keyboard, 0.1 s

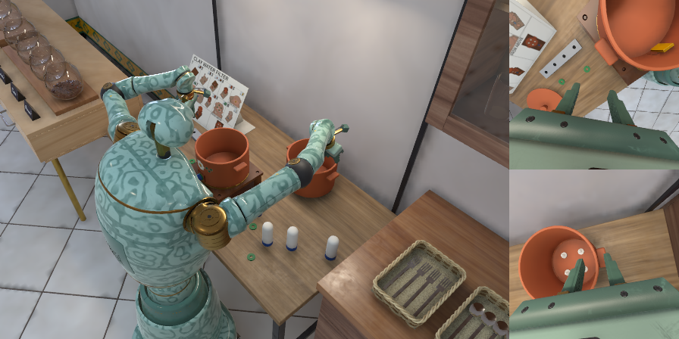R 297 1198 1224, 32 91 27, 64 0 -77, 36. L -285 1141 1400, 0 100 0, -25 0 -97, 52. Base. Camera 1429, -1 72 70, 100 1 0

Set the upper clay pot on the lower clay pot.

R> f8 L> f8
